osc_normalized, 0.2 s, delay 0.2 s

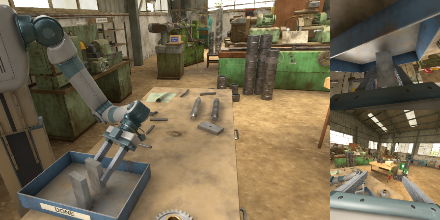R 668 -39 455, 6 100 -7, 100 -6 -2, 128. L 475 265 83, 34 -77 -54, 91 41 0, 60. Camera 1074 199 542, -80 44 -40, 50 86 -5

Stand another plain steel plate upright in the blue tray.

[0.000, 0.000, 0.000, 0.000, 0.000, 0.000, -1.00, 0.002, 0.000, -0.037, -0.017, 0.005, 0.001, 0.23]
